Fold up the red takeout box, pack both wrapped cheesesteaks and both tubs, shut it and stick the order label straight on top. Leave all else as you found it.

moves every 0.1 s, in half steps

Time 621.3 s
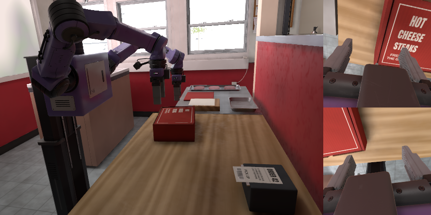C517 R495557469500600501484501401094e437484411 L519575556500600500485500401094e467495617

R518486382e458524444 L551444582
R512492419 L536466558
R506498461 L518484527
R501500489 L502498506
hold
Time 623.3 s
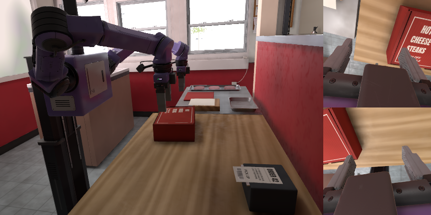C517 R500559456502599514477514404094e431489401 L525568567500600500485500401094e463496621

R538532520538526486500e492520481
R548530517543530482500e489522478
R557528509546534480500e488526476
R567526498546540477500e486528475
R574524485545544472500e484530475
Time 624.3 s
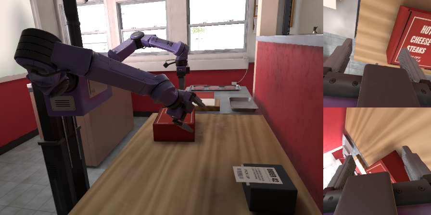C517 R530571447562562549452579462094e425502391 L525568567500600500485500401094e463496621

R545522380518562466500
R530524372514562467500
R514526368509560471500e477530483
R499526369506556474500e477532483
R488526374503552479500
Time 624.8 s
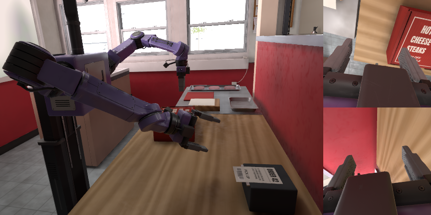C517 R537576418591538518462592493094e420509386 L525568567500600500485500401094e463496621

R478524385500548482500
R474522399500544484500 L500500500
R473520415500538487500
R476516434498530491500
R480512452498520494500
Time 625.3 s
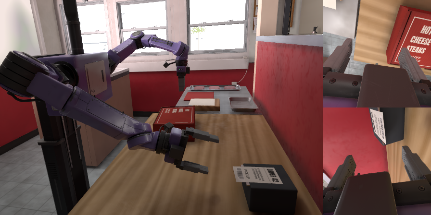C517 R532581395595527487473596504094e417514384 L525568567500600500485500401094e464496621

R487508472500512497500
R494502487499506498500
hold
L500500500
R500500500
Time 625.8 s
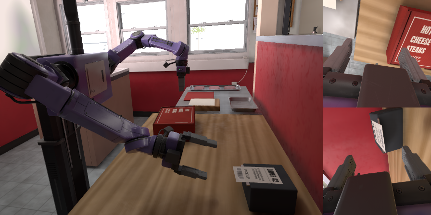C517 R530582392595526482475597504094e416514384 L525568567500600500485500401094e464496621

hold
R503502500500500500497
R521514498
R542528494503500500497
R554536493
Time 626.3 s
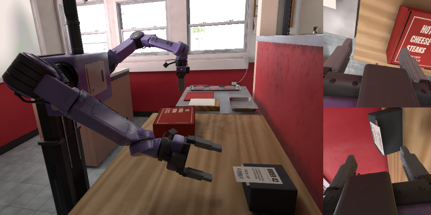C517 R535586391595526482475597505088e421515385 L525567567500600500485500401094e464496621

R556532495501500502497
R550522494
R545514494500500500497
R540506492
R538504492500500500497
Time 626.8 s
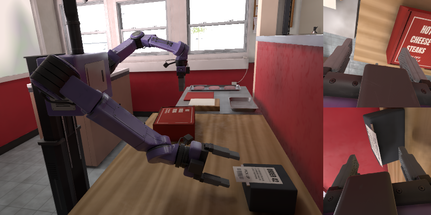C517 R546590390595526482475597506078e433517390 L525568567500600500485500401094e464496621

R525502495
R512500498500502500497
hold
R499498498500500500497
hold
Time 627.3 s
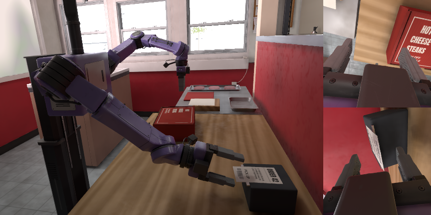C517 R549590389595526482474597506073e436518392 L525568567500600500485500401094e464496621

R500500500500500500497
hold
R498500501500500500497
hold
R500500500500500500497
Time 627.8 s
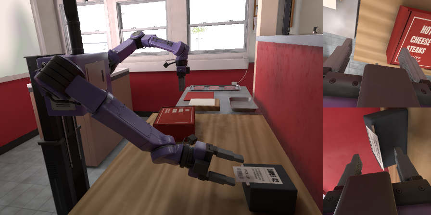C517 R549590389595526482474597506063e436518392 L525568567500600500485500401094e464496621

hold
R500500500500500500497
hold
R500500500500500500497
R500500500
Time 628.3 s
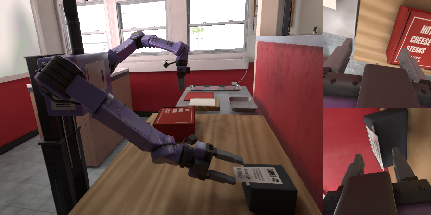C517 R549590389595526482474596506058e436518392 L525568567500600500485500401094e464496621

R500500500500500500497
hold
R500500500500500500497
hold
R500500500500500500497
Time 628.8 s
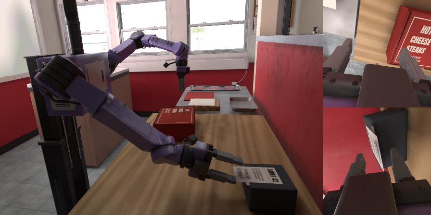C517 R549590389595526482474596506048e436518392 L525568567500600500485500401094e464496621

hold
R500498500500500500497
hold
R500500500500500500460
R498500501500500500460
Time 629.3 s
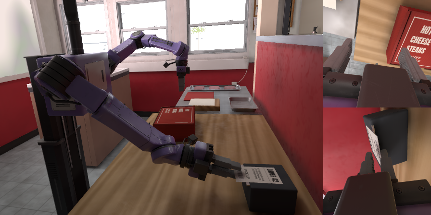C517 R549590389595526482474596506003e436518392 L525568567500600500485500401094e464496621

R500500500500500500483
hold
hold
hold
R497486500 L500500500500500500496
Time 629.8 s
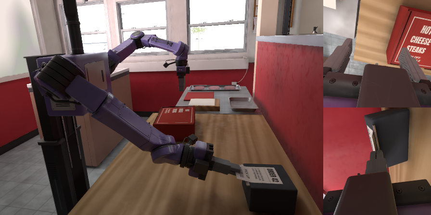C517 R549590389595526482475597505000e436518392 L525568567500600500485500401093e464496621

R497464500
R497430500 L500500500500500500496
R495410507
R489410536 L497498500500500500496
R477432569
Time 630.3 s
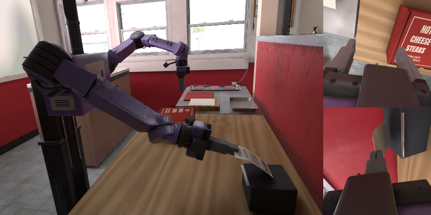C517 R547573393595526482474597506000e430509390 L525568567500600500485500401082e464496621

R469462602 L501500502500500500496
R462484619500498503500 L501500502
R460496629 L500500500499500498496
R458500630
R458500630e544466546 L500500500500500500496
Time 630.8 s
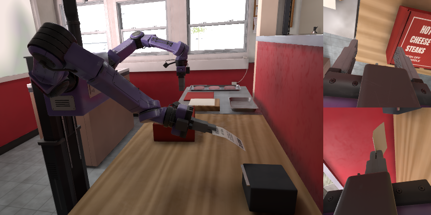C517 R538570420595527483473596505000e432499396 L525568567500600500485500401070e463496621

R458502630501498502500e548466554
R458500630e550470559 L500500500500500500496
R458500630500498503500e553474563
R458500630 L498498501500500500496
R457500628
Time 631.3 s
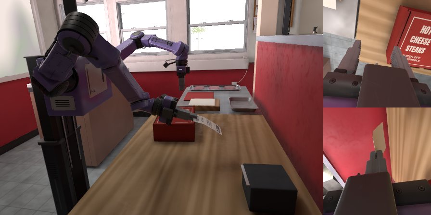C517 R527570451594529484472596505000e444492410 L525567567500600500485500401062e463496621

R457500628501498502500 L500502500500500500496
R458500630 L501502492
R460498629 L497506453500500500496
R458500627500498503500 L492512410
R458500627 L490518380500500500496e546482424
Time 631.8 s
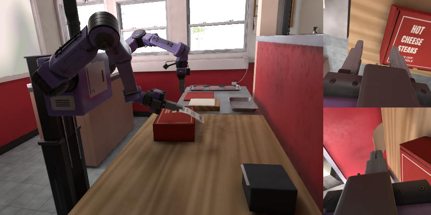C517 R517569481594530485470595505000e456490432 L525569557500600500485500401050e467494616

R459500624 L491518372e548488417
R459502624 L491518372499500498496e544492413
R459506616501498502500 L489518373e540494405
R460524589 L488518374497500500496e536500404
R463542555 L487518377e532504405
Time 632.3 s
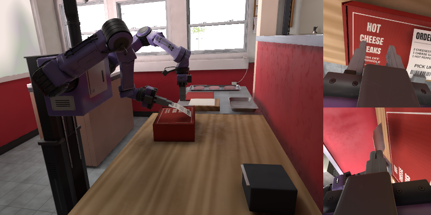C517 R507572506594531485469595505000e461493456 L523574528499600500485500401042e477492595

R468552524501498504500 L489524388499500498496e526510413
R472554510502498509500 L490528401
R477550504502500514500 L490532417499500498496
R480544504503500516500 L489530428
R487528503503500513500 L492522454497500500496
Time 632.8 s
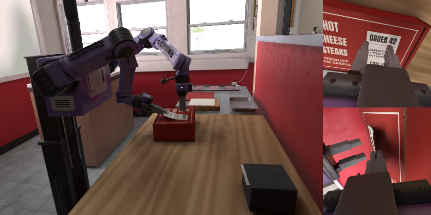C517 R501584508591539486461592506000e464500461 L521580507500600501485500401030e482494576

hold
L499502496
R498500501 L498500501500500500500
hold
hold
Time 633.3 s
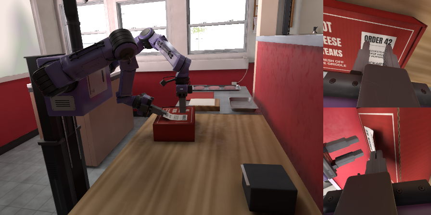C517 R501585509590541486460591507000e465501460 L521581505500600500485500401030e483495574

L500522497
L502542496e512524492
L502548496e512528492
L500534497
L500518500
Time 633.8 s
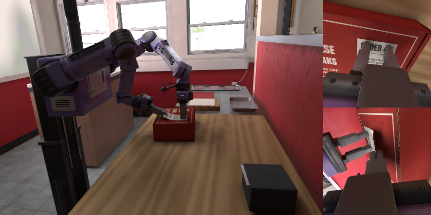C517 R501585509590541486460591507000e465501460 L521588505500600500485500401030e484499572

hold
hold
R500500500500500500500
hold
R500500500500500500510
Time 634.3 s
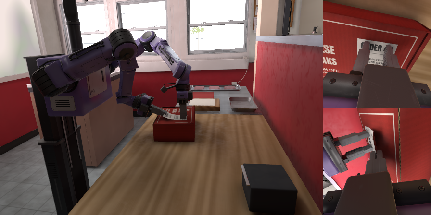C517 R501585509590541486460591506000e465501461 L521589505500600500485500401030e484499572

R500500500500500500509
hold
hold
R497498500
R480490504501500502500
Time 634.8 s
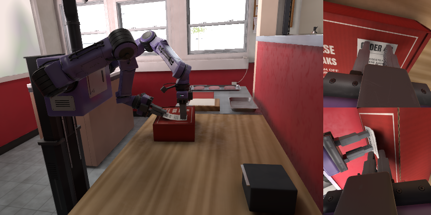C517 R500584509590541486460591506008e465501461 L521589505500600500485500401030e484499572

R463482505502500509500
R464482501505500527500
R481484493508500546500
R494488487511500559500
R499488480512500561500
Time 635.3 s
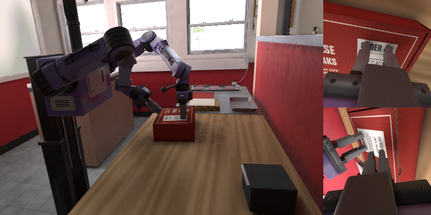C517 R494580508574566488435575510008e464500446 L521589505500600500485500401030e484499572

R507482452511500553500
R514474417508498543500 L500504500
R521468388505498530500 L500490500
R525466374503500519500 L493476501
R526466370503500513500 L461478507
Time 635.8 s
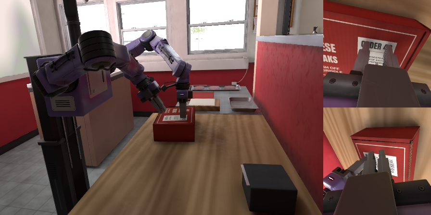C517 R499574486553585493416553513008e454502415 L520586505500600500485500401030e484498572

R525464369502502512500 L431494514e487470524
R525464369501500510500 L438516513e493484516
R523466376501500510500 L468528506e503504503
R517480415 L494524500
L502514499
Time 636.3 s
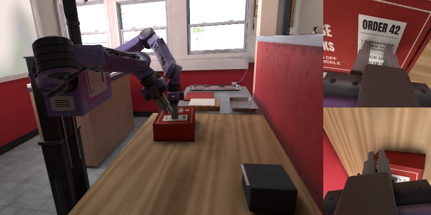C517 R503567460547588494413547513008e434505394 L511589506500600500485500401030e483495575

R505500493
R503500500 L500506500
L500490500
L496476501
L463476505
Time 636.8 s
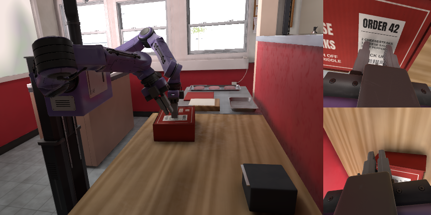C517 R504567460546588494413547513008e433505394 L510586506500600500485500401030e482494575

L432494513e484472519
L437518512e493488511
L468530506
L496524501
hold
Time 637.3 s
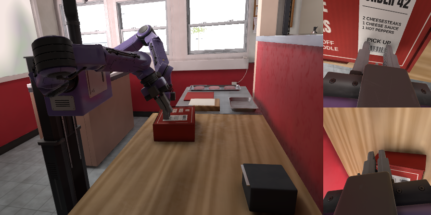C517 R504567460547588493413547513008e433505394 L501589508500600500485500401030e480491577

L502508499
L502504499
L502484499
L500464500
L500462500
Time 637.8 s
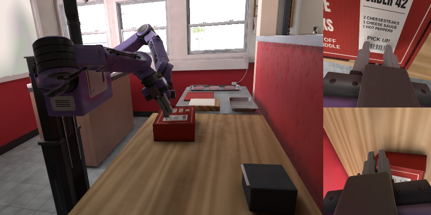C517 R504567460546588494413547513008e433505394 L501585508500600500485500401030e479490577

hold
hold
hold
hold
R502496493500500500540 L518484545500500500540e495498546
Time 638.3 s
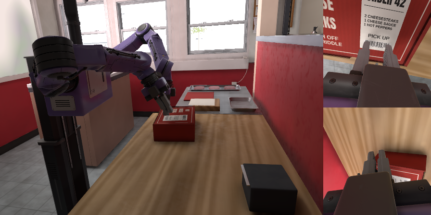C517 R504567460546588494413547513008e433505394 L501584508500600500485500401030e479489578

R500492487500500500540 L534466592500500500540e484494590
R501488483500500500540 L546454626500500500540e473494617
R501488486500500500539 L547454630500500500500e465500613
R504490483 L549454629e460504607
R502490480 L549454626e458510599
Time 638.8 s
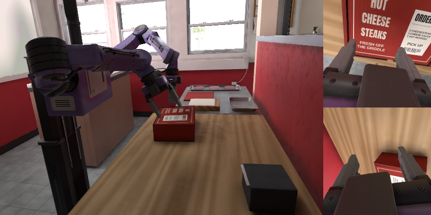C517 R505565456547588494413547513079e430506392 L511574536500600499485499401080e472488601

R502490480 L548454627e456514590
R500490482 L546454629e455518583
R501490483 L547454630e456520572
R503490485 L545458622e461520559
R502494487 L530472582
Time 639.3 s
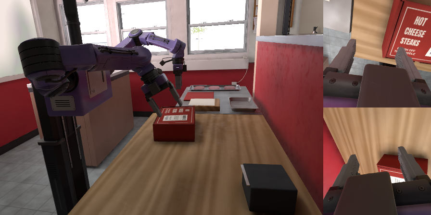C517 R505562452547588494413547513079e427506390 L521563565500600499485499401080e462493620

L514486538
hold
hold
hold
hold
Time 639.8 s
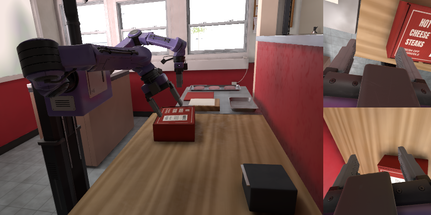C517 R505562451546588494413547514079e427506390 L522562567500600500485500401080e460493622

hold
R498498501
L500500500
hold
R501500502
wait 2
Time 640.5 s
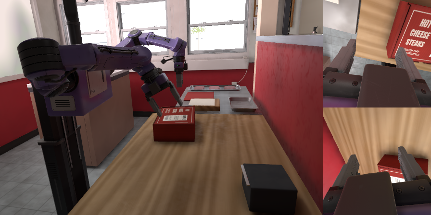C517 R505562452546588494413547514079e427506390 L522562568500600500485500401080e460493622

hold
hold
hold
hold
hold
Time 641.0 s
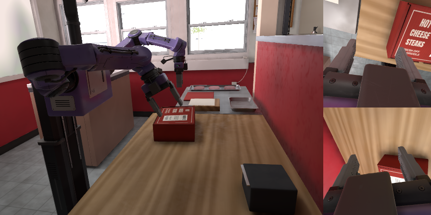C517 R505562452546588494413547514079e427506390 L522562568500600500485500401080e460493622

hold
hold
hold
hold
hold
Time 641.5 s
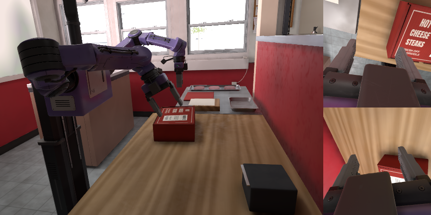C517 R505562452546588494413547514079e427506390 L522562568500600500485500401080e460493622

done
